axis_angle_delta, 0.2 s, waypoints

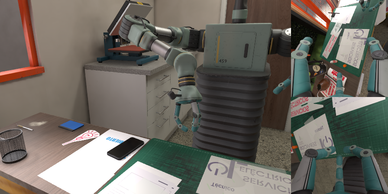R 496 -73 111, 35 26 -90, -68 -59 -43, 23, tips 0 -20 145, 17 10 144, -16 9 144. L 497 223 276, 56 -48 -68, -74 -65 -15, 142, tips 0 82 147, 71 -41 147, -71 -41 147. Camera 1179 103 460, -84 -44 -32, -46 89 -2

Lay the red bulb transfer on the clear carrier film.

right position: 1.7 -11.0 0.6; rotation: 0.16 -0.32 -0.93 9.9; gripper: 2.4; thumb: 0.0 0.0 0.1; index: -0.1 -0.1 0.1; middle: 0.1 -0.1 0.1
left position: 0.0 -0.1 0.0; rotation: 0.75 -0.61 0.24 0.1
